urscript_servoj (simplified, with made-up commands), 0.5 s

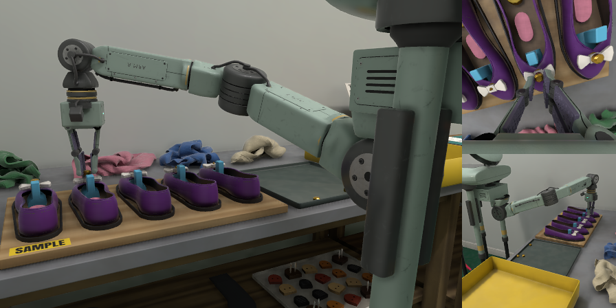R joints -6 108 -91 57 -74 100 -98, 748 372 924, 0 0 -100, 30 95 -1, 15. Torso joints 573. Base. Camera -140 474 1131, 86 -46 -21, -47 -88 1
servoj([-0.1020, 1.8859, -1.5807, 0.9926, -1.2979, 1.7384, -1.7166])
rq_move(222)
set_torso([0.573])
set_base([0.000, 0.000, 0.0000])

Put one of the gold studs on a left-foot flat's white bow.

servoj([-0.0963, 1.8774, -1.5835, 1.0069, -1.3011, 1.7273, -1.7099])
rq_move(234)
